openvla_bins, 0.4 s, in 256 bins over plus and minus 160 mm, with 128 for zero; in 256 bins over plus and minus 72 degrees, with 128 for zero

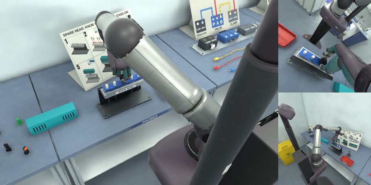R -70 -71 953, -5 65 76, 51 67 -54, 22, tips 15 28 124, 24 64 126, 6 65 125, -10 43 56, -22 41 51. Base. Camera 1657, 1 -70 -71

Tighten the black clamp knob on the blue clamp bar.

128 128 128 131 92 94 80 127 113 131 129 136 129 128 138 130 128 128 128 128 128 128 128 128 128
